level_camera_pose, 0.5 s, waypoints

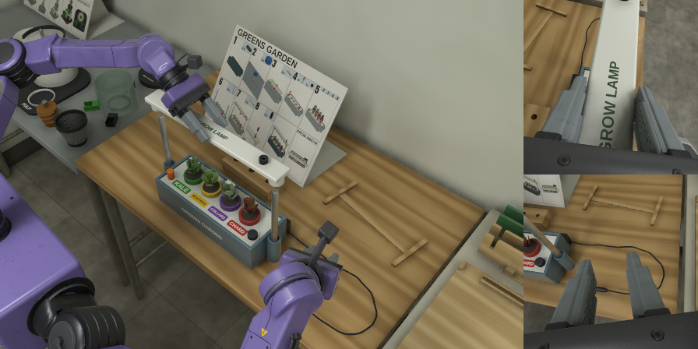R 105 825 565, 32 62 72, 91 0 -40, 32. L -112 821 904, 60 60 -53, -66 -1 -75, 48. Base. Camera 1133, 0 73 68, 100 0 0
R526706391532562572591500460032 L472705476560560447434499425048 B500500500

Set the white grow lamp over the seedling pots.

L472708475560559446433499425037
